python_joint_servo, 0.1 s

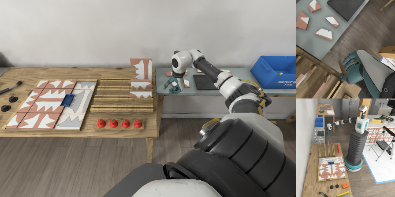R joints 6 64 77 -120 87 -62, 401 -506 122, 41 42 -81, -49 -65 -59, 29, tips 15 24 124, 24 68 125, 6 68 126, -10 40 66, -21 39 59. Torso joints 440. Base. Head -40 50. Camera 50 -56 706, 49 -41 -77, -64 -77 0
arm.servo_j([0.110, 1.112, 1.337, -2.087, 1.525, -1.089])
arm.gripper.move(0.029)
arm.move_thumb(0.015, 0.024, 0.124)
arm.move_index(0.024, 0.068, 0.125)
arm.move_middle(0.006, 0.068, 0.126)
arm.move_ring(-0.010, 0.040, 0.066)
arm.move_little(-0.021, 0.039, 0.059)
torso.move(0.440)
base.move(0.000, 0.000, 0.000)
head.move(-0.698, 0.871)

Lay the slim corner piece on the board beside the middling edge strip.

arm.servo_j([0.025, 1.109, 1.343, -2.002, 1.262, -1.440])
arm.gripper.move(0.024)
arm.move_thumb(0.015, 0.025, 0.124)
arm.move_index(0.024, 0.065, 0.125)
arm.move_middle(0.006, 0.066, 0.126)
arm.move_ring(-0.010, 0.040, 0.065)
arm.move_little(-0.021, 0.039, 0.060)
